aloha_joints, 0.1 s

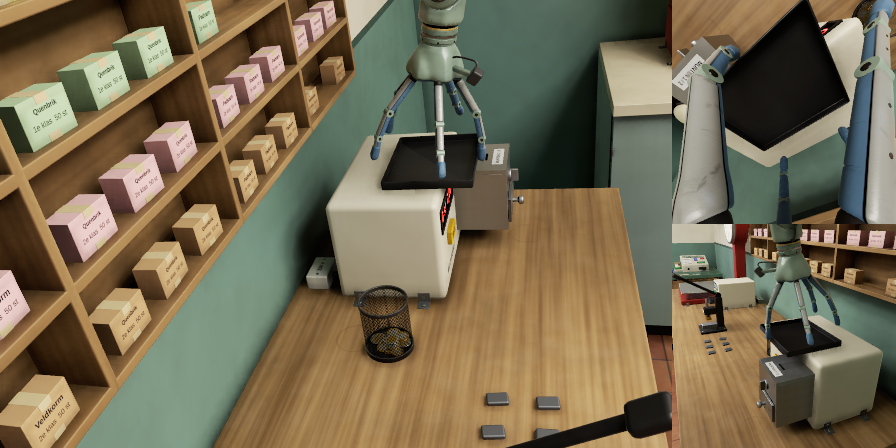R joints -15 29 11 -1 0 29 -7, 735 -14 237, 20 0 -98, 98 0 20, 182, tips 0 -100 191, 136 -44 168, 59 82 191, -59 81 191, -137 -45 167. Torso joints 390. Camera 520 1064 717, 31 -82 -49, -95 -27 -16
[-0.260, 0.508, 0.191, -0.023, 0.008, 0.501, -0.126, 1.00, 0.000, -0.100, 0.191, 0.136, -0.044, 0.168, 0.059, 0.082, 0.191, -0.059, 0.081, 0.191, -0.137, -0.045, 0.167, 0.390]

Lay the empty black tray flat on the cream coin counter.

[-0.264, 0.506, 0.194, -0.019, 0.005, 0.495, -0.127, 1.00, 0.000, -0.100, 0.191, 0.138, -0.045, 0.165, 0.059, 0.082, 0.191, -0.059, 0.080, 0.191, -0.139, -0.046, 0.165, 0.390]
